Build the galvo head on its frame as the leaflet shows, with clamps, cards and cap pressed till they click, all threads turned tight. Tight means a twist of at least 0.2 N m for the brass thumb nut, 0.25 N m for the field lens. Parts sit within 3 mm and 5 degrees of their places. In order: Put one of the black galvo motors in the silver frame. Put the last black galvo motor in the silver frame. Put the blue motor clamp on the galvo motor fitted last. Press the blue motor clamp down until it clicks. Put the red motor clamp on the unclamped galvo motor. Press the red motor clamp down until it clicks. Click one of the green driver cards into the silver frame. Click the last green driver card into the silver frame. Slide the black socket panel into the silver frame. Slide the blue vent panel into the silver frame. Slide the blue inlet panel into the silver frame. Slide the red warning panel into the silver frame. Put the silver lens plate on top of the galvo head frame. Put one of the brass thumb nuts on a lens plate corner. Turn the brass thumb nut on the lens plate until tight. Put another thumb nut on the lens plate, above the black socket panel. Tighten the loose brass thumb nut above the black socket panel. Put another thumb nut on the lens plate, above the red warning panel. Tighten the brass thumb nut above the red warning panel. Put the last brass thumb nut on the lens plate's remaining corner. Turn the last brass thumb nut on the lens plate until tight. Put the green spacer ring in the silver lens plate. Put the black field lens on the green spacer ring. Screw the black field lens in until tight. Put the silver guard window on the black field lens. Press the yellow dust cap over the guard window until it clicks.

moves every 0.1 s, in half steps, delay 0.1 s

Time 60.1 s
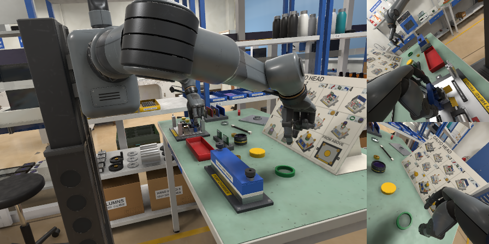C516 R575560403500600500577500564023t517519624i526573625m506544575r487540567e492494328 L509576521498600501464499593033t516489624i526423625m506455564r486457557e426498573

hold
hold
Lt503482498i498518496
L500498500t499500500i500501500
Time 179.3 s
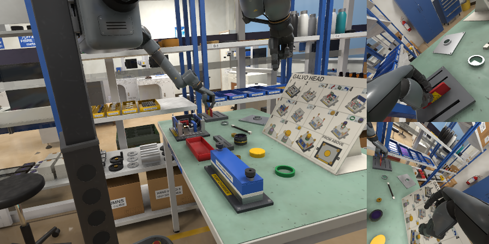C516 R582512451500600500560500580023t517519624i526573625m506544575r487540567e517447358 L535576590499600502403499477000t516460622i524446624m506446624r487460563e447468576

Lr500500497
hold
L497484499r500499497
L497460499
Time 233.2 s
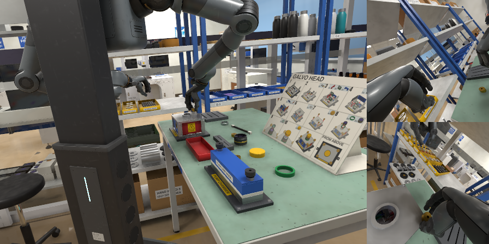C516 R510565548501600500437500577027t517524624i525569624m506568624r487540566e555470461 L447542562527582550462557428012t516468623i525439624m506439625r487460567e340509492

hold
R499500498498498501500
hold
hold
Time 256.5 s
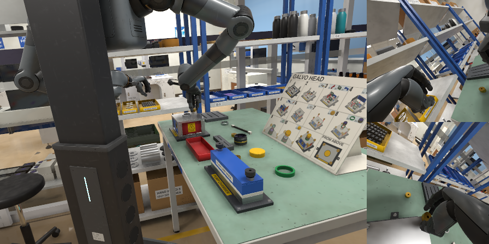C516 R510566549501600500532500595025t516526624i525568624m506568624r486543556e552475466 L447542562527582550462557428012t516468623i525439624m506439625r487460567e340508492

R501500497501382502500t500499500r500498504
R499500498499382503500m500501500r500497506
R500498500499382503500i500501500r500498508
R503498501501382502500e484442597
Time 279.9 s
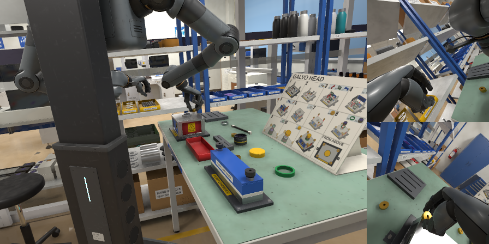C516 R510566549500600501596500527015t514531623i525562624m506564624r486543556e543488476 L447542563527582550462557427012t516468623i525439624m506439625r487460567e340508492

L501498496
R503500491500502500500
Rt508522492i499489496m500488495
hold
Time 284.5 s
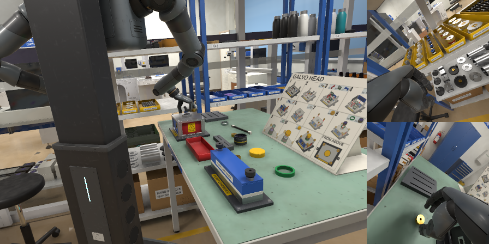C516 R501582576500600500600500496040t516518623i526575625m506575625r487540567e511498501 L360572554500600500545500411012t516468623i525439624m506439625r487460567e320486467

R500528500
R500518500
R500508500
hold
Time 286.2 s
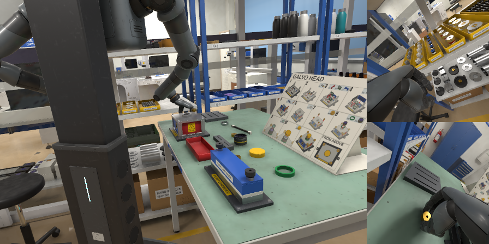C516 R501588576500600500600500496019t516526624i525562625m506562625r487540567e506499502 L360572554500600500545500411012t516468623i525439624m506439625r487460567e320486467

Rt502514497i500495498m500495497r500500497
Rt501518495i499492497m500493496
Rt501516495r500500497
Rt501517495i499491497m500491497r500500497
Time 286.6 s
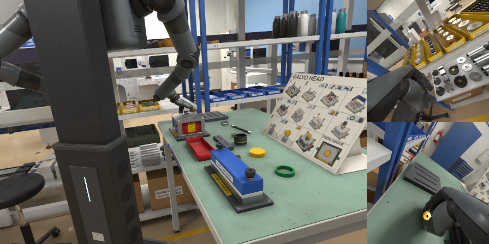C516 R501588576500600500600500496017t517528623i525562625m506562624r487540564e506499502 L360572554500600500545500411012t516468623i525439624m506439625r487460567e320486467

Rr500500497
Rr500500497
Rr500500497
hold
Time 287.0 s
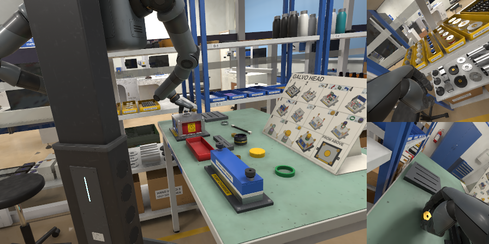C516 R501588576500600500600500496017t516528623i525561624m506562625r487540560e506499502 L360572554500600500545500411012t516468623i525439624m506439625r487460567e320486467

R502488499r500501497
R502470499
R504442501500498500500
R509414501500492500500r500501499e560474492
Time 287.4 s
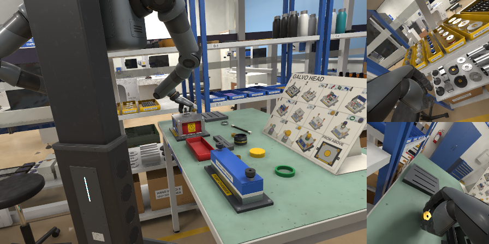C516 R501585576500600500600500496017t516528623i525561624m506562625r487541557e509499502 L360572554500600500545500411012t516468623i525439624m506439625r487460567e320486467

R519400500500480500500e576464487
R532396501498466501500e586456480
R542400502498456501500e589450470
R549400504500448500500e590442466
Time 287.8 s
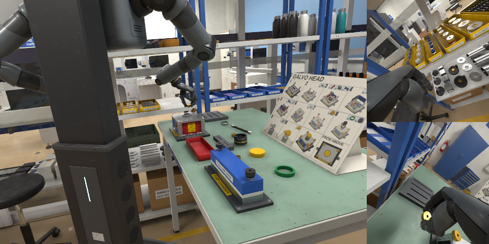C516 R506563577500600500599500515017t516528623i525561624m506562625r487542557e524492498 L360572554500600500545500411012t516468623i525439624m506439625r487460567e321486467

R549402504500446500500e586434459
R551400503498444501500e580428454
R551402503498446501500e571424451
R551404503500446500500e561422448
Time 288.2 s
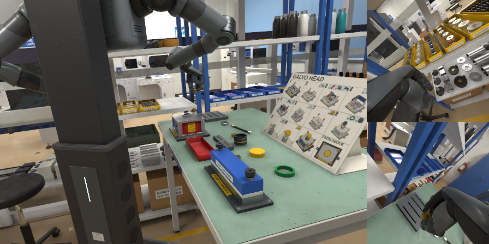C516 R517541577500600500585500552017t516528623i525561624m506562625r486542557e542478490 L360572554500600500545500411012t516468623i525439624m506439625r487460567e320486467

R552402505500446500500
R549404504499446503500
R544410501501444502500
R540418500500444500500
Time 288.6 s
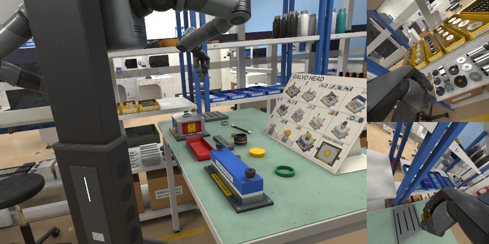C516 R527521578500600500557500582017t516528623i525561624m506562625r486542557e554462478 L360572554500600500545500411012t516468623i525439624m506439625r487460567e320486467

R532432496500444500500
R524444495500444500500
R512460492500444500500
R503474491498442501500
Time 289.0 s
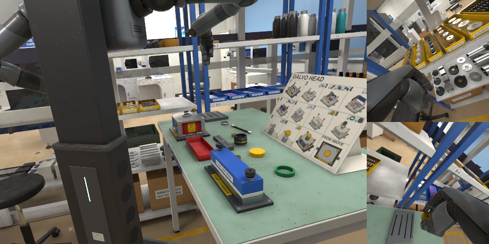C516 R533507577500600500519500598017t516528623i525561624m506562625r486542557e558449468 L360572554500600500545500411012t516468623i525439624m506439625r487460567e320486467

R496490487498442501500e500468487
R486504483500442500500
R477516480500440500500
R469530474498438501500
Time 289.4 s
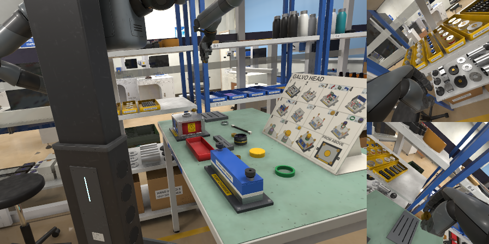C516 R532506574501600500476500597017t516528623i525561624m506562625r486542557e558442464 L360572554500600500545500411012t516468623i525439624m506439625r487460567e321486467

R465532475501440502500
R463536476501440502500
R463536476500440500500
R463536476500440500500
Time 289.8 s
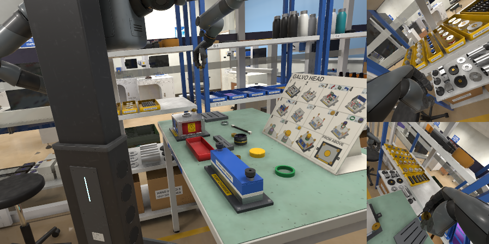C516 R524513569500600501437500577017t516528623i525561624m506562625r486542557e558444466 L360572554500600500545500411012t516468623i525439624m506439625r487460567e321486467

R463536476498440501500
R463534476498440501500
R465534475500440500500
R465534475500440500500
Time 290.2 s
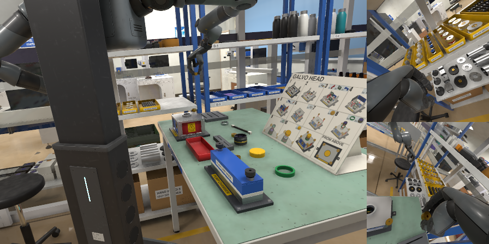C516 R516520564500600500410500543017t516528623i525561624m506562625r486542557e557451471 L360572554500600500545500411012t516468623i525439624m506439625r487460567e321486467

R463536476500440500500e487526540
R463536476500440500500
R464534478500440500500
R464534478500440500500
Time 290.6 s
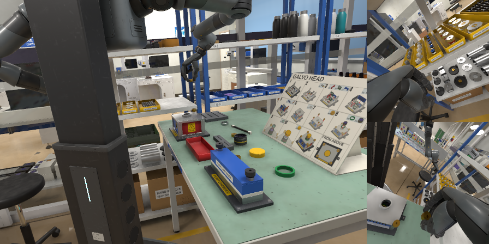C516 R508528558500600500400500499017t516528623i525561624m506562625r487542557e555457479 L360572554500600500545500411012t516468623i525439624m506439625r487460567e321486467

R463534476500440500500t503517496m500490496r500501500
R465536475500440500500
R465534475500442500500e476522539
R463534476500442500500e475516541
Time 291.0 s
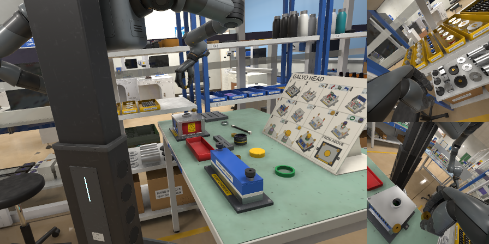C516 R502535554500600500408500460017t517528624i525561624m506561625r486543556e550463487 L360572554500600500545500411012t516468623i525439624m506439625r487460567e321486467

R463534476500440500500
R463534476500440500500
R463534476500442500500
R463534476500442500500
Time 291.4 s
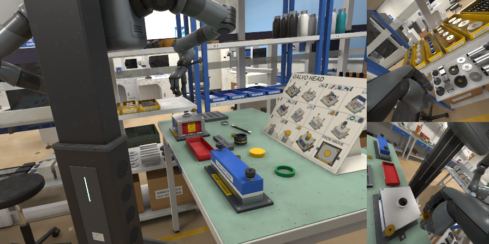C516 R493544548500600500439500421017t517528624i525561624m506561625r486543556e544468495 L360572554500600500545500411012t516468623i525439624m506439625r487460567e320486467

R463534476500440500500t501517495
R463534476500440500500
R466540479500448500500e467516527
R471548482501456502500e467518523
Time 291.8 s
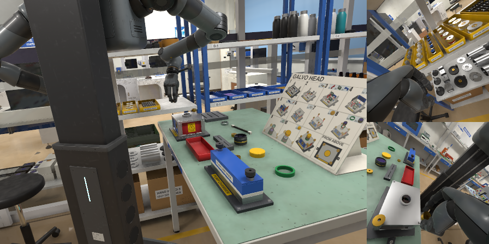C516 R485551543500600500478500402017t517528624i525561624m506561625r486543556e537473502 L360572554500600500545500411012t516468623i525439624m506439625r487460567e320486467

R481540487501470502500
R491520492500486500500
hold
R502500499502500499500
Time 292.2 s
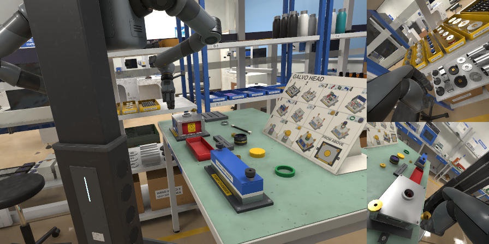C516 R482558541499600500497500400017t517528624i525561624m506561625r486543556e532476505 L360572554500600500545500411012t516468623i525439624m506439625r487460567e321486467

hold
hold
R501510502
R501520504
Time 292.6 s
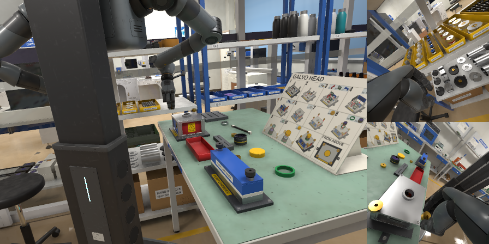C516 R482558541499600501497501400017t517528624i525561624m506561625r486543556e532476505 L360572554500600500545500411012t516468623i525439624m506439625r487460567e321486467

R499528504499502498500
R499528504
R501524502
R502516499
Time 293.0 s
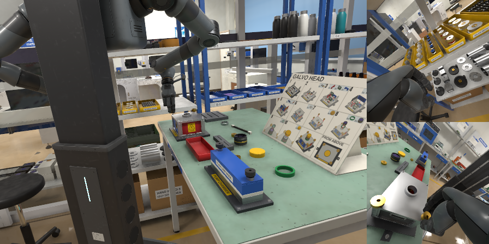C516 R482564542500600500496500400017t517528624i525561624m506561625r486543556e529478506 L360572554500600500545500411012t516468623i525439624m506439625r487460567e321486467

R500508500
hold
hold
hold
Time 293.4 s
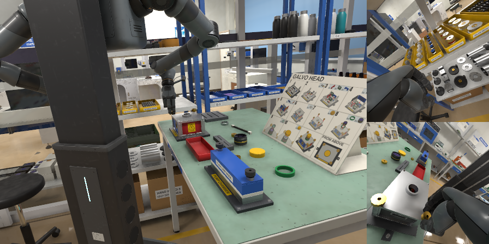C516 R482565542500600500496501400016t517528624i525561624m506561625r486543556e529479506 L360572554500600500545500411012t516468623i525439624m506439625r487460567e321486467

R500504500500518500500
R500504500500542500500
R499504498500572500500
R499504498500598500500e545504448
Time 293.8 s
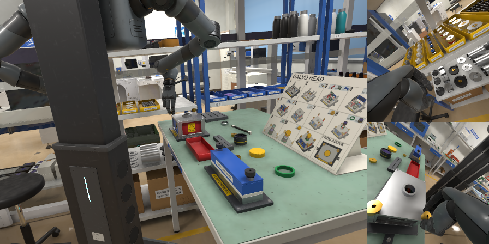C516 R482565542501600501475501403016t516528624i525561624m506561625r486543556e530480504 L360572554500600500545500411012t516468623i525439624m506439625r487460567e321486467

R499504498500610500500t501517495i500492498
R500504500500614500500
R500504500501616502500
R500504500501616502500e548492412
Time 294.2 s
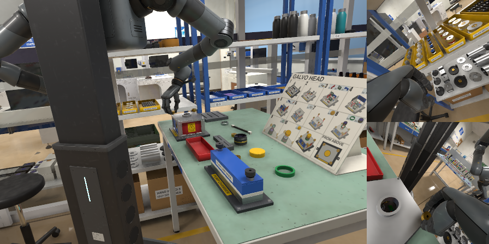C516 R482566542501600501413501450016t516528623i525561625m506561625r486543556e540480491 L360572554500600500545500411012t516468623i525439624m506439625r487460567e321486467

R500504500500616500500
R500504500500614500500e522518397
R501504502501610502500e496554378
R501504502501606502500e472572375
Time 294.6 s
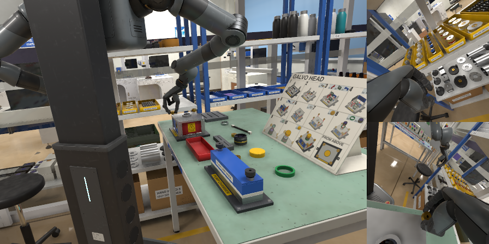C516 R482566542501600500405501531016t515528623i525561625m506561625r486543556e549481471 L360572554500600500545500411012t516468623i525439624m506439625r487460567e320486467

R501504502503602501500
R499504503502604499500
R501504502502606499500
R503504501502614499500t504518495i500494498
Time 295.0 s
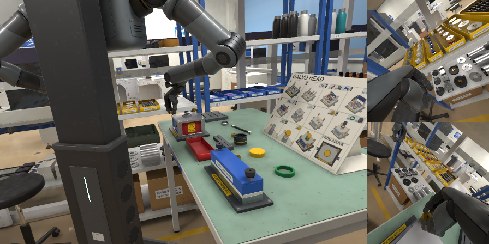C516 R481566542500600500452500588016t515528623i525560625m506561625r486543556e538497447 L360572554500600500545500411012t516468623i525439624m506439625r487460567e320486467

R503504501499616498500
R504504501499618498500
R504504499499618498500e338544496
R502504499499616498500e392528531
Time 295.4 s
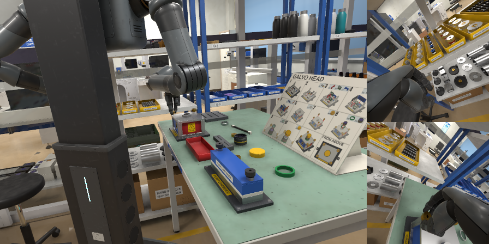C516 R481566542499600500533500594016t516528623i525561625m506561625r486543556e504515432 L360572554500600500545500411012t516468623i525439624m506439625r487460567e320486467

R500504500499614498500e452520567
R500504500500614500500e484516589
R502504499499598498500e484510583
R502502499499574498500
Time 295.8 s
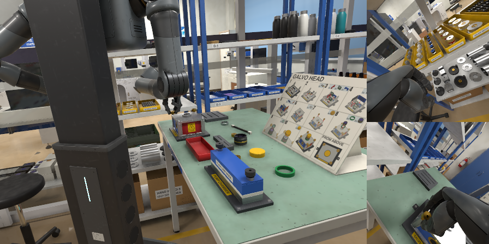C516 R482566542499600501592500540016t516528623i525561625m506562625r486543556e490520444 L360572554500600500545500411012t516468623i525439624m506439625r487460567e320486467

R500502500499544498500
hold
R502502499500506500500
hold
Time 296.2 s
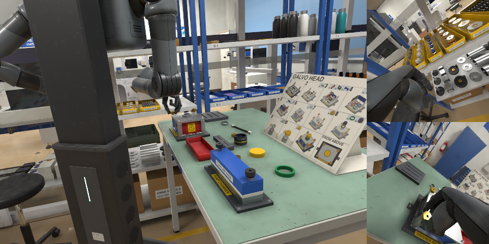C516 R482566542501600501599499515016t516528623i525561625m506562625r486543556e484520452 L360572554500600500545500411012t516468623i525439624m506439625r487460567e320486467

R500502500498500501500
hold
hold
R502502499500498500500t502509498i500496499m500495498
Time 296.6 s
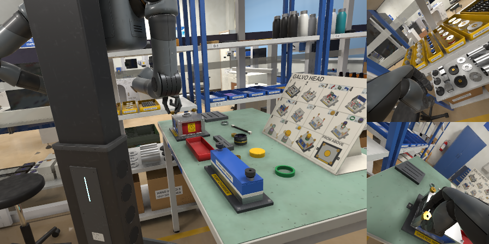C516 R482566542500600500599500514016t516528623i525561625m506562625r486543556e484520452 L360572554500600500545500411012t516468623i525439624m506439625r487460567e320486467

R502502499500494500500t500501500i500500501m500499500
R502502499500494500500t500499500i500501500m500501500
R502502499500490500500t500499500i500502500m500502500
R500502500500476500500t500498500i500502500m500502500e531500486
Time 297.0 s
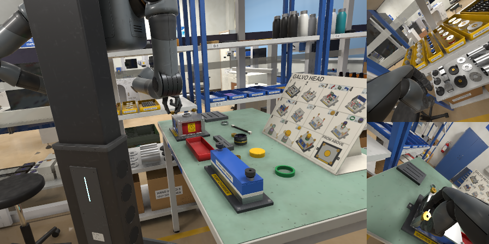C516 R482566542501600500598499518020t516526624i525563625m506563625r486543556e485520451 L360572554500600500545500411012t516468623i525439624m506439625r487460567e320486467

R500500500500456500500t500498500i500503500m500503500
R502500499501424502500t500496500i500504500m500504500
R501500497501398502500e614474450
R499498498501386502500t500499500i500503500m500503500r500499503
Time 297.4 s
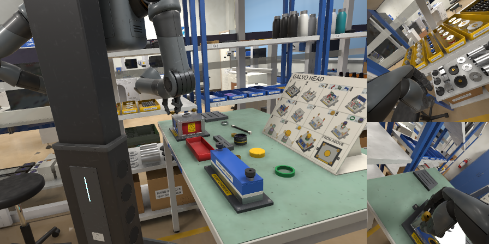C516 R482566542500600500582500558026t516523624i525566625m506567625r486543556e495519446 L360572554500600500545500411012t516468623i525439624m506439625r487460567e320486467

R500498500501382502500t500502500r500499505e639442476
R498498501501378502500r500499505
R498498501501378502500r500499505e641410523
R498498501501378502500r500499505
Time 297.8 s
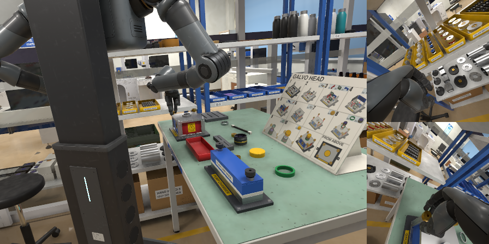C516 R482566541501600500519500598028t516524624i525568625m506569625r487542561e524508441 L360572554500600500545500411012t516468623i525439624m506439625r487460567e320486467

R500498500501382502500r500499504
R502496499501396502500r500499503
R503496501499412503500
R503496501499420503500
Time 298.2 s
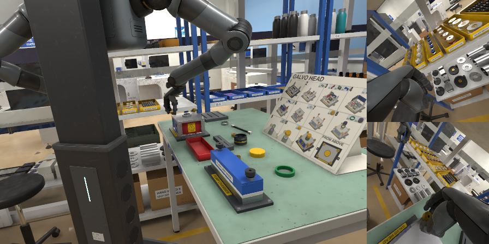C516 R482566541501600501434500575027t516525624i525569625m506569625r487540566e547486456 L360572554500600500545500411012t516468623i525439624m506439625r487460567e320486467

R503496503499434503500
R503496503500450500500
R501496502500472500500
Re498482521
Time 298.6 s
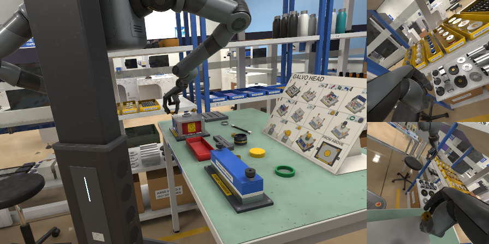C516 R482566542501600502408500540027t516525624i525569625m506569625r487540567e553468477 L360572555500600500545500411012t516468623i525439624m506439625r487460567e320486467

R499498498
hold
Rt500504500i500496500m500495500
R500500500498502501500t501507499i500495499m500496499
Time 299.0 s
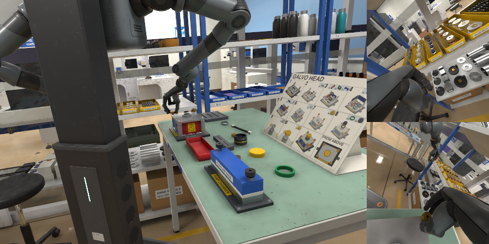C516 R482565541501600501408500538027t516525624i525568625m506569625r487540567e552466479 L360572554500600500545500411012t516468623i525439624m506439625r487460567e321486467

R500502500498506501500t502522493i499488496m500489495r500500498
R500502500500508500500t501508498i500495499m500496498r500500499
R498500501500510500500t502516495i499492498m500492497r500500497
R498498501500524500500t503524492i499488497m500489496r500500497
